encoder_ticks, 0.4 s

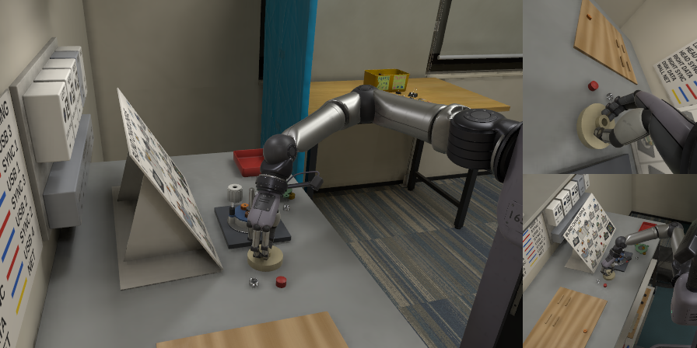R joints 79 92 91 107 -76 -46 -26, 446 -325 27, 0 2 -100, 83 56 1, 20, tips 13 22 104, 20 55 105, 5 55 105, -8 36 47. Torso joints 660. Base. Camera 872 263 546, -51 -74 -43, -83 56 4
2949,3099,3088,3271,1183,1523,1752,20,13,22,104,20,55,105,5,55,105,-8,36,47,660,0,0,2048

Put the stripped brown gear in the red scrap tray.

2962,3103,3099,3276,1181,1502,1766,39,13,13,104,19,65,105,5,65,105,-8,35,51,660,0,0,2048
